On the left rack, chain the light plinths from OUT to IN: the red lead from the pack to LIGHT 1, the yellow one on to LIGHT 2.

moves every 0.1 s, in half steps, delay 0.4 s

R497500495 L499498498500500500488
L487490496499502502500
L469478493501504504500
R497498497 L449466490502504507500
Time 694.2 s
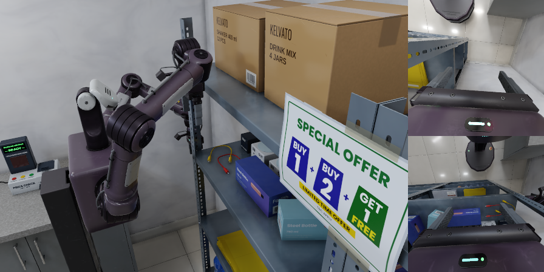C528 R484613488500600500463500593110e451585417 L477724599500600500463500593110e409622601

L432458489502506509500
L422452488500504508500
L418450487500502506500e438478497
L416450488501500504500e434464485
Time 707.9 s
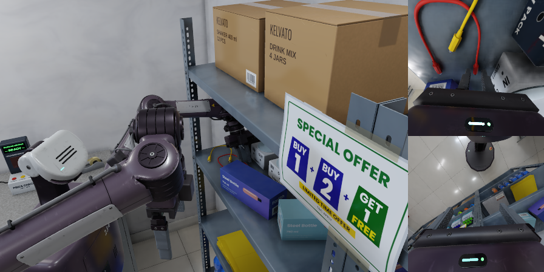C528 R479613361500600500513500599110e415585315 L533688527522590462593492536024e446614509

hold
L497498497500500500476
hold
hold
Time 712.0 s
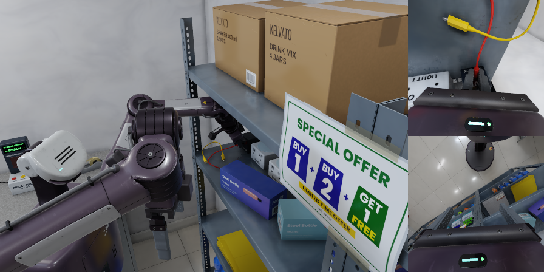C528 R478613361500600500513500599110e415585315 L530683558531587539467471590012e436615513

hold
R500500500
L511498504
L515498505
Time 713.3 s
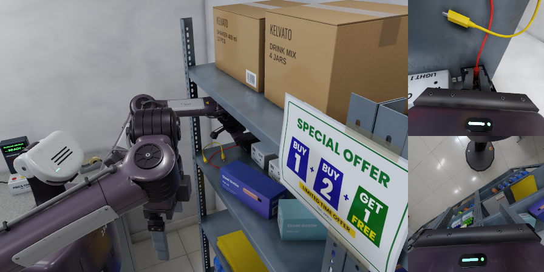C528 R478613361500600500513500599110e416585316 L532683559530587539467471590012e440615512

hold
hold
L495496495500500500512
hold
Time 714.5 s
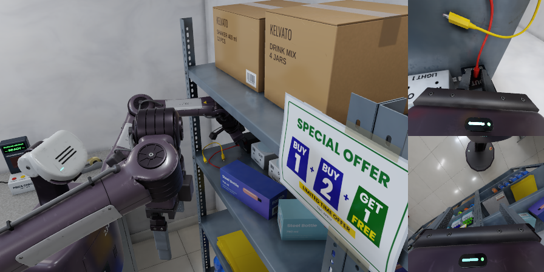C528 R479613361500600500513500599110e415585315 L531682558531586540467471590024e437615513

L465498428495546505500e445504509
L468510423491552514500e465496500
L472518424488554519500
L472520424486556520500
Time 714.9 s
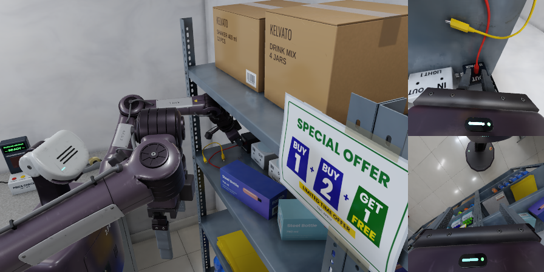C528 R479613362500600500513500599110e415585315 L528678555541583539472471592024e428616516

L469516429484556518500
L466508434483556516500
L465504440485552514500
L468500450484546512500
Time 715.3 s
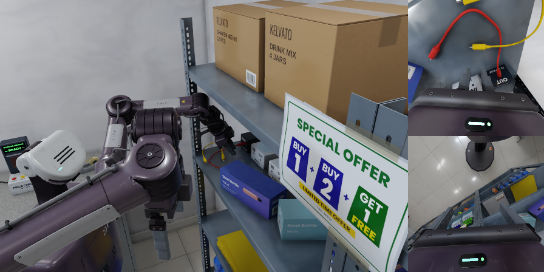C528 R479613361500600500513500599110e415585315 L521682536542590511519479596024e417616517

L475498463488538509500
L482498476491528504500
L488498484492518502500
L492498492496508501500
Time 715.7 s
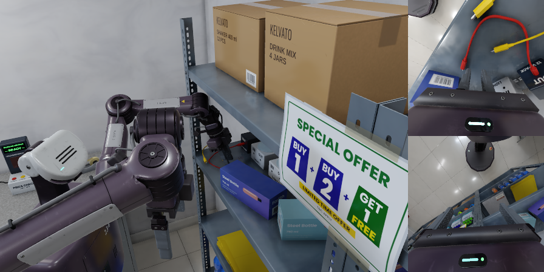C528 R479613362500600500513500599110e415585315 L515683524532594488553492584024e417615516

hold
L495498497500500500500
hold
hold
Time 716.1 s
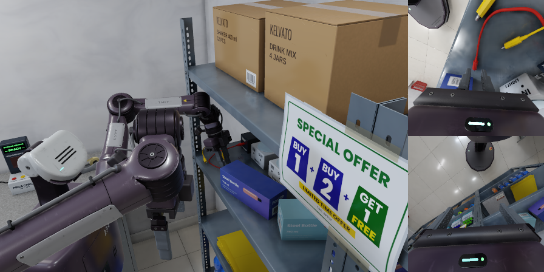C528 R479613361500600500513500599110e415585315 L512683520526594476569500573024e419613515

hold
L497508497500504502500
L495516497500506502500
L495522497
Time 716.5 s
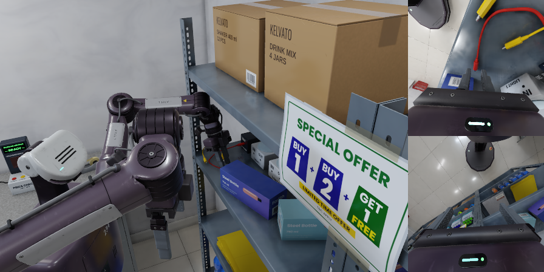C528 R479613361500600500513500599110e415585315 L512683520525594476569500573024e419613515

L495524497e503506503
L495520497
L497512497
L497506497
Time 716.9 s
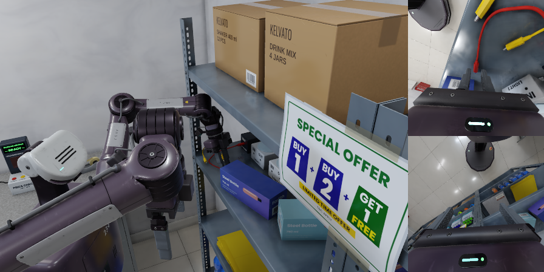C528 R479613361500600500513500599110e415585315 L512687519524594476571500571024e420614516

hold
hold
L496498499502502500477
hold
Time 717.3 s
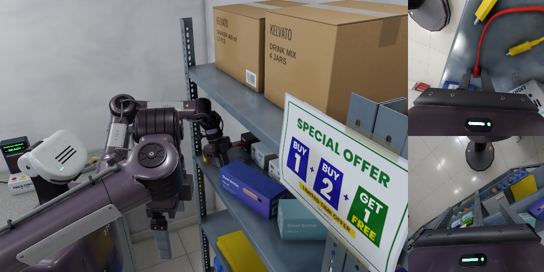C528 R479613362500600500513500599110e415585315 L511690519524594476571501571024e420615516

L497498497500500500500
L497498497
hold
hold
L498494499
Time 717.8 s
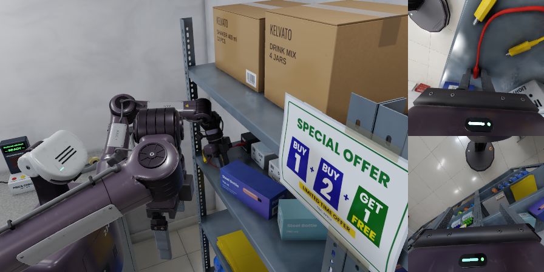C528 R479613361500600500513500599110e415585315 L511691520524594476571500570024e420615516

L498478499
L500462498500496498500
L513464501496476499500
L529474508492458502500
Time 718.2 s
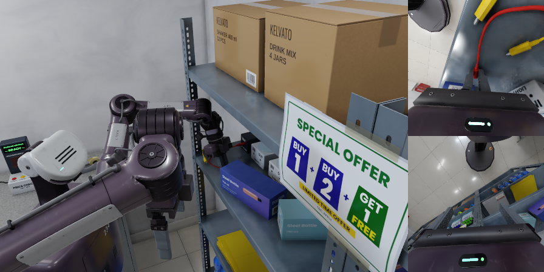C528 R479613361500600500513500599110e415585315 L512690519524594476571500570011e420615516

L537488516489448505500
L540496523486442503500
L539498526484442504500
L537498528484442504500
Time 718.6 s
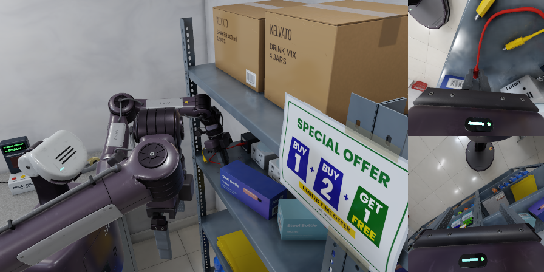C528 R479613361500600500513500599110e415585315 L514684520527594477562502579013e421614516

L536496529486442501500
L533496527486442501500
L530496524486448501500
L525498521486456501500
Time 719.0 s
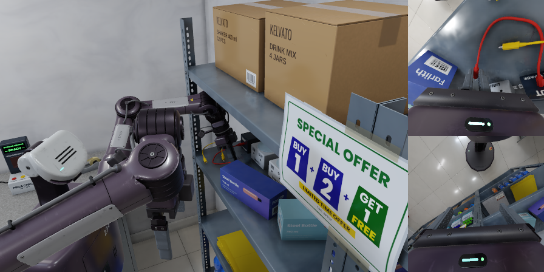C528 R479613362500600500513500599110e415585315 L523683526533592479522514596012e427619518

L520498516489466498500
L513498511494478499500
L503496505496488499500
L498496500
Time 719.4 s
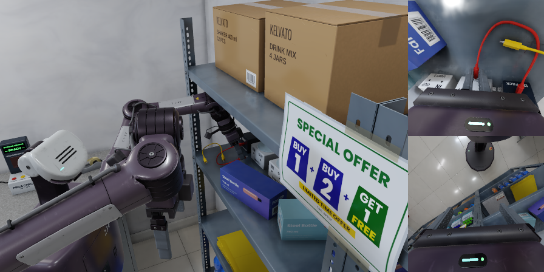C528 R479613361500600500513500599110e415585315 L531683531538591484485523596012e431622518

hold
L495496497502500500500
hold
L497498497
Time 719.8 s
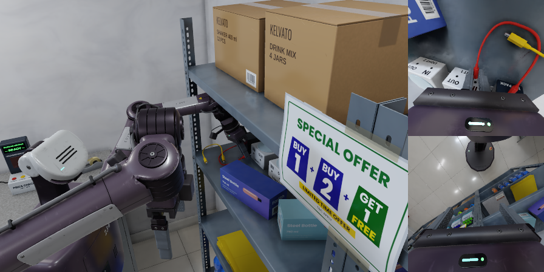C528 R479613362500600500513500599110e415585315 L535683535541590485467530590012e433624519

L497498497499500502500
L496498499497502507500
L496498499496504509500
L498498499496504511500
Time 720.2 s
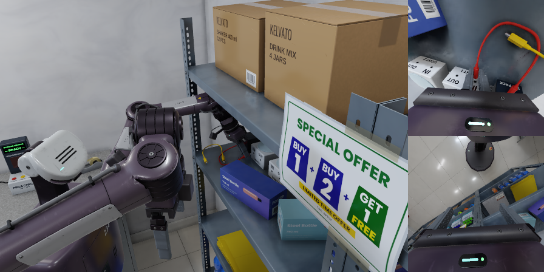C528 R479613361500600500513500599110e415585315 L534683535542590486467529590012e433624519

L497496497496504511500
L497496497497504513500
L497498497495504512500
L501498498497502507500
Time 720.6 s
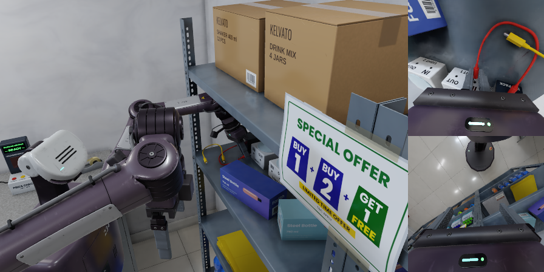C528 R479613362500600500513500599110e415585315 L534683535537591484467530590012e437621516

L507498503
L507496503
L507496503
L507496503
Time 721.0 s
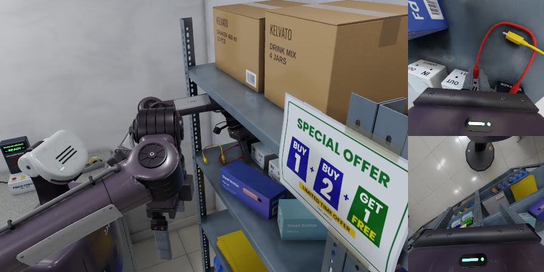C528 R479613361500600500513500599110e415585315 L535683535527594479467529590012e448617510

L508498500
L515498503
L520498506
L524498507
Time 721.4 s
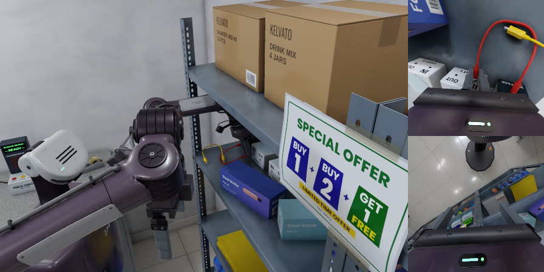C528 R479613362500600500513500599110e415585315 L537683536527594479467529590012e451617508

L527498508
hold
hold
hold
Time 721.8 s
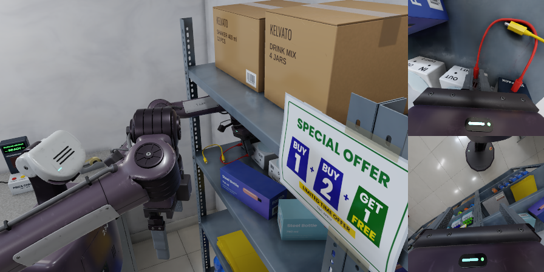C528 R478613361500600500513500599110e415585315 L538683536525594479467529590012e455618506

L511498502
L502498500
L500498498
L497498497
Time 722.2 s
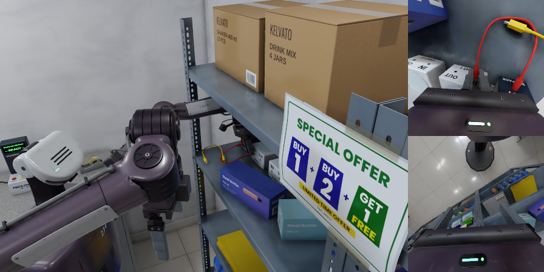C528 R478613361500600500513500599110e416585316 L539683537524595478466529589012e458619504

L497498495
L497498495
hold
hold
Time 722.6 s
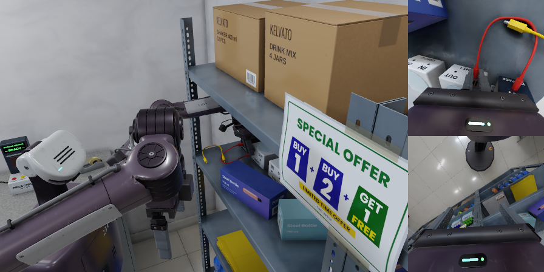C528 R479613362500600500514500599110e416585316 L539683537526594479467529590012e455618506

L497498495500500498512
hold
hold
hold
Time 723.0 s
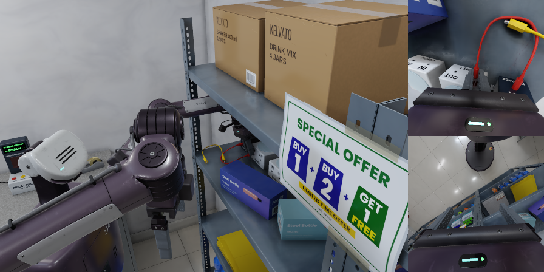C528 R479613362500600500514500599110e415585315 L539683537526594480467529590012e454617507

hold
hold
L494494499500500498500
L487480499504502489500
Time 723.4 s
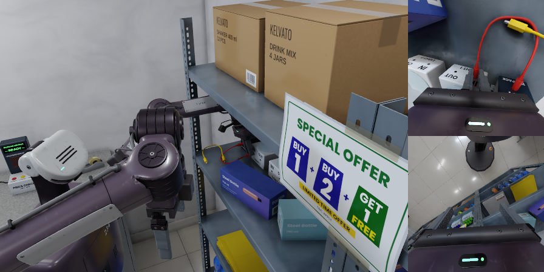C528 R479613362500600500513500599110e415585315 L539683537527594480467529590017e453617507

L483468496508508480500
L482476492509526477500
L482494494511546479500
L485504495515558484500
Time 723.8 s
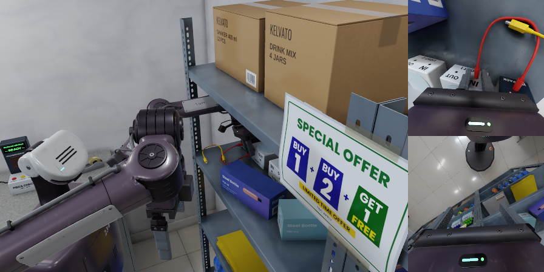C528 R479613361500600500514500599110e415585315 L539683536528594479467529590024e452617507

L487506497517562492500
L485506499518564496500
L478506501516566496500
L468504503513566495500
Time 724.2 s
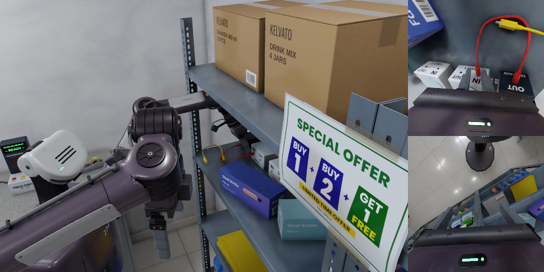C528 R478613362500600500513500599110e415585315 L536679536539590478496526597024e440618514

L458502506511564495500
L454502507511564495500
L452504507509566496500
L452504505507566496500
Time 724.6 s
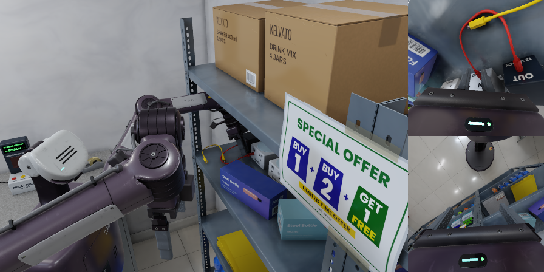C528 R479614361500600500513500599110e415585315 L533681536530591473539514591024e443614510

L452504505507566496500
L454504505505562497500
L456504506503554495500
L464502504501540496500
